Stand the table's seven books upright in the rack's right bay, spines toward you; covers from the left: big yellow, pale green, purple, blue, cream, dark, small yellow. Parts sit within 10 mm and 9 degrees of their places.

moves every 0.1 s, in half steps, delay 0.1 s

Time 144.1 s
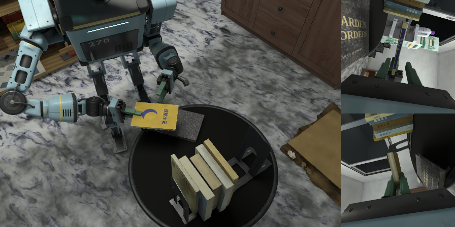C554 R463741431598501479499600500011e339712426 L481741450467500406499400500041e465749571

Le509500507
hold
R500498500499498498500
hold
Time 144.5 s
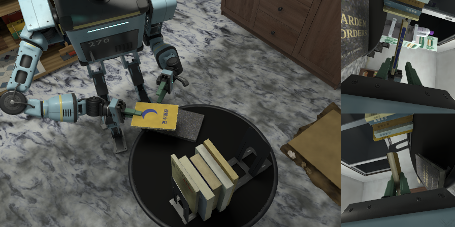C554 R463741431598500479500600500011e339713426 L480741450467500405500400500041e467749572

hold
L497502486
L492504471
L488502461
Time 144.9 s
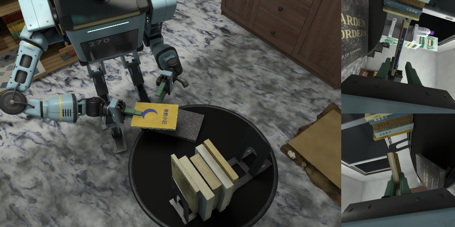C554 R463741431598500479500600500011e339713426 L479742446467500406500400500041e467750569

L488502460
L487500462
L490500470
L493500483
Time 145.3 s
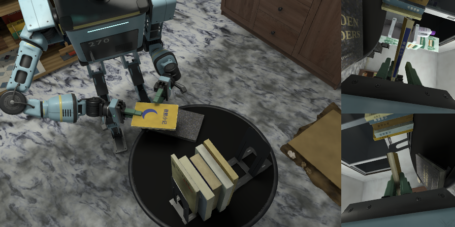C554 R463741431598500479500600500011e339713426 L477742439467500406500400500041e466752561

hold
L500500500
L500500500500500500460
hold
hold
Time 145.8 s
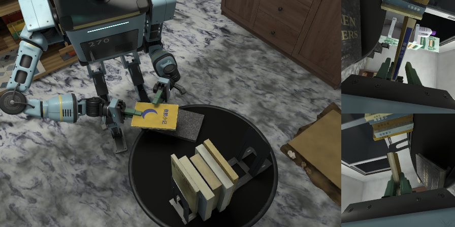C554 R463741431598500479500600500011e339713426 L477742438467500406500400500026e466753561

hold
hold
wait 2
L499498498
hold
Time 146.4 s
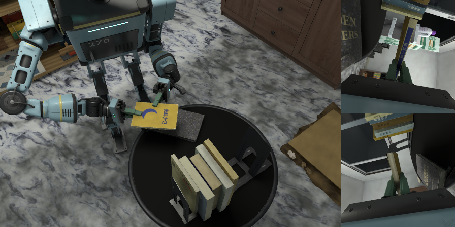C554 R463741431598500479500600500011e339713426 L477742438467500406500400500011e466753561

hold
R501500502501500502530
hold
R501500502500500500500
hold
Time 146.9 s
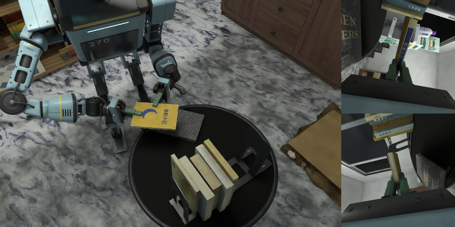C554 R463741431598500479500600500011e339713426 L477742438467500406500400500011e466753561

hold
hold
hold
hold
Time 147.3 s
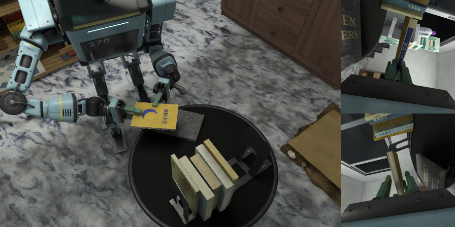C554 R463741431598500479500600500041e339713426 L476742438467500406500400500011e466753560

R496500500
R478500505
R456502509 L499498498
R433502515 L499494492499502492500
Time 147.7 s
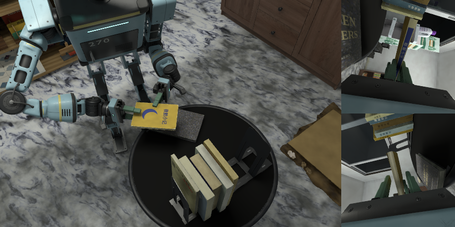C554 R460741432598500479500600500041e334712428 L477742438467500406500400500011e466753560

R416504517500502500500e425482529 L496490484498504484500e509508479
R409518516500512500500e430488535 L495486478499506477500e517510467
R409530511500522500500e439500542 L495482472499508470500
R417542508498528501500e453514543 L493478468500510468500e552514457
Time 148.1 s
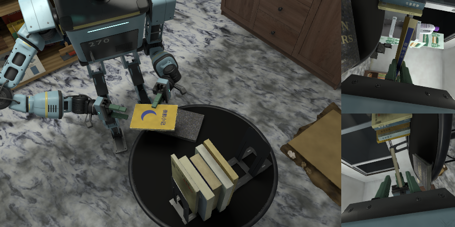C554 R442744435596501473499600501041e319710435 L476740434464505407486401500011e470755554

R424548505497532499500e467522542 L493478468499510466500e567512457
R424550505500534500500e475524538 L495480467499510466500
R430544503500532500500 L495482467499508466500
R447534502500524500500 L496486465499504466500
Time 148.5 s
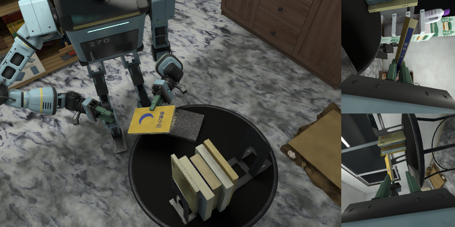C554 R425753436587501451499600500041e313714444 L474735426459515410461408502011e482757543

R466522501500516500500 L498492464499500466500e529498456
R481512501 L501502465499492466500e528498467
R490506502500504500500 L502510467499486466500e517498473
R496504500 L502514467500484468500e503498477
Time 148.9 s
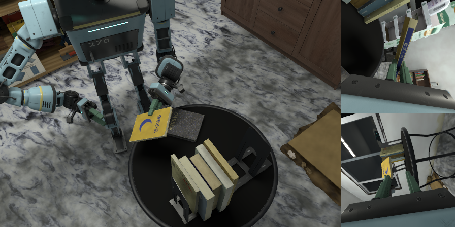C554 R418758436581501442500600500041e311716446 L474735419467526409438422500011e487757535

L502514467499482470500
L504514468499482470500
L505516470499482470500
L505514470499482470500
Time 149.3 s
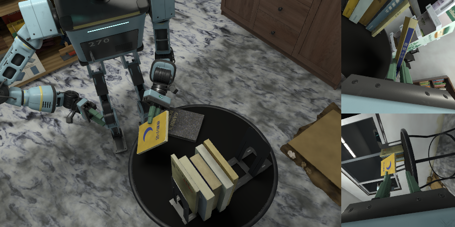C554 R418758436581501441500600500041e311716446 L475738411486532406422439491011e481756530

L502514469500480468500e465496478
L502514469500480468500e475496476
L505512470499482470500e474494478
L505512470499482470500e476494478
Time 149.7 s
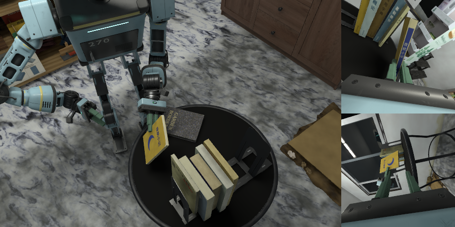C554 R418758436581501441500600501041e311716446 L475742404508533406411459478011e474755525

L503512471498482468500e483494475
L503512471500480468500e490494471
L504512472499480470500e493492468
L504510472499482470500e488490470
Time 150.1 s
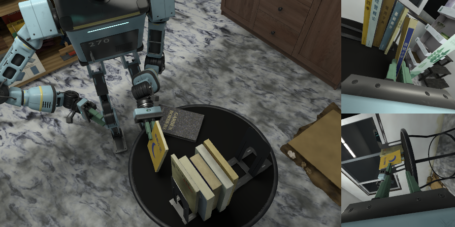C554 R418758436581501441500600501041e311716446 L476745398528529409408481465011e471754519

L503510475499484472500e492490469
L501504480500488478500e502492473
L504502488498492486500e507494480
L501502493499496492500e506496489
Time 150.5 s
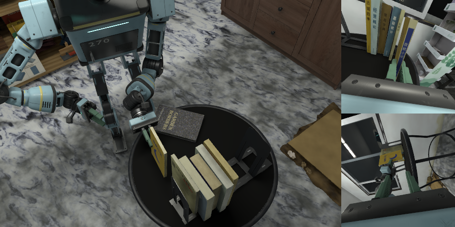C554 R418758436581501441500600500041e311716446 L476747393543523412410498456011e471752513

L501502497500498496500
hold
L500498500499500498500
hold
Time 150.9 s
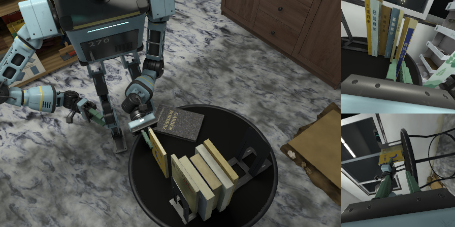C554 R418758436581501441500600501041e311716446 L476747392545521413411501454011e471752512

hold
L507500484
L516500465
L523502451
L527506446
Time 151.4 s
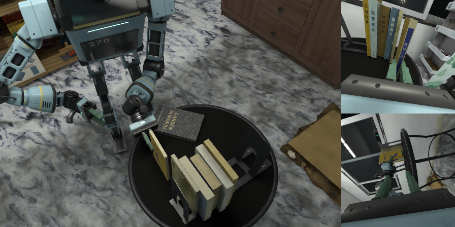C554 R418758436581501441500600501041e311716446 L479748385545521413411501454011e473750507

L528506443
L530506442
L529506445
L526506448
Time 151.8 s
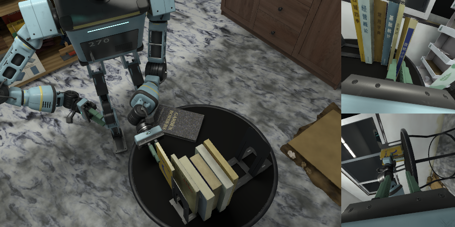C554 R418758436581501441500600501041e311716446 L485749374545521413411501455011e476745496

L515504457
L506502467
L507500469
L512498465
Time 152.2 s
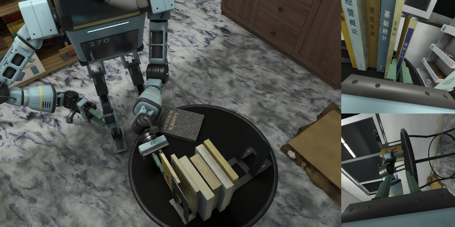C554 R418758436581501441500600501041e311716446 L488751365544521413411501455011e478739488

L516498461
L520498459
L519498462
L516498470499500498500
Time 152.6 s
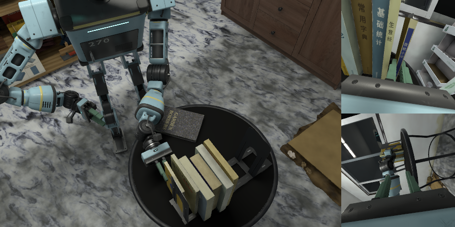C554 R418758436581501441500600500041e311716446 L493751356545522413411500454011e480732479

L511498478
L507500486
R500500500
hold
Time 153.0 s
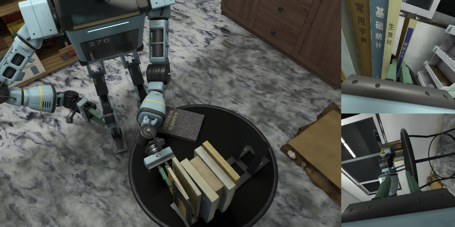C554 R418758436581501441500600500041e311716446 L494751353545522414411501454011e480728476

L501498497497502499500
hold
hold
Le512498497
Le524496495
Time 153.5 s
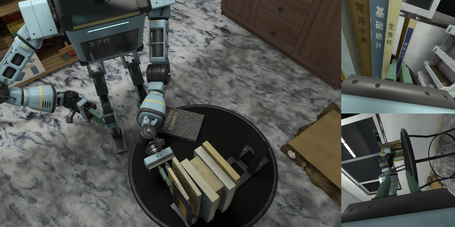C554 R418758436581501441500600500041e311716446 L494751353545522414411501454011e481728476

L498500496e530494494
Le532492493
Le530490494
Le529488492
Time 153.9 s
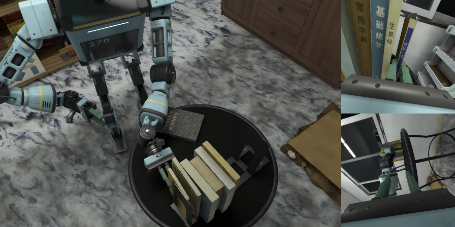C554 R418758436581501441500600500041e311716446 L494751353546522414412500453011e486726474

Le527488493
Le527486491
L497500499e525484492
Le522482491
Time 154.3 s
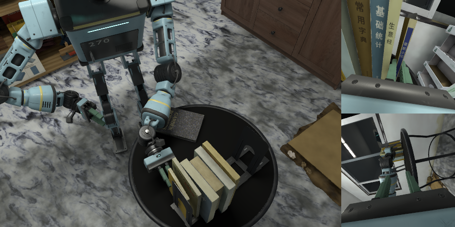C554 R418758436581501441500600500041e311716446 L494751353546522414412500453011e492723472

L496500500497500499500
L491500504498494496500
L488502503500490496500e478486488
L492502497499488498500e465472478
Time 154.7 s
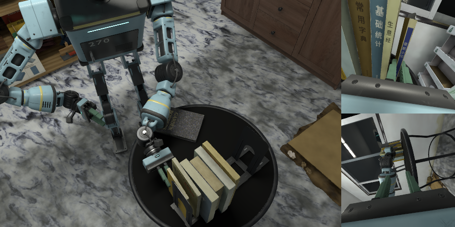C554 R418758436581501441500600501041e311716446 L493751353550521416414502449011e490720470

L501500487499490498500
L508500482500494500500
L508500484
L506498489
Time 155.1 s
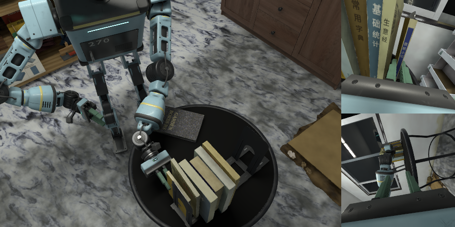C554 R418758436581501441500600501041e311716446 L494751350554521419417502445011e481713465

hold
hold
hold
L500502500499504498500
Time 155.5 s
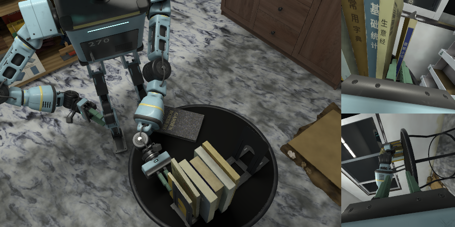C554 R418758436581501441500600501041e311716446 L495751349554521419417501445011e479712465

L500506500502506499500
L501512502504504500500
L500512500505502502510
L500508500503500503507
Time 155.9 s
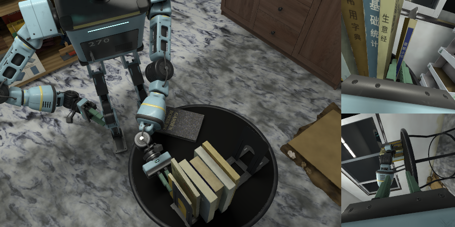C554 R418758436581501441500600501041e311716446 L495753350552524418415502447015e482713465

hold
L501502502500500500500
L499502503
L492506516
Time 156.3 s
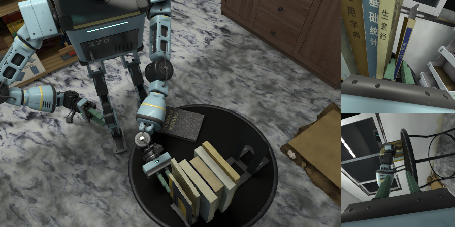C554 R418758436581501441500600500041e311716446 L495753350551525418415502447018e482713466

L482508531501500502500
L480508536502500504500
L481506532502500504500
L483504516504504505500
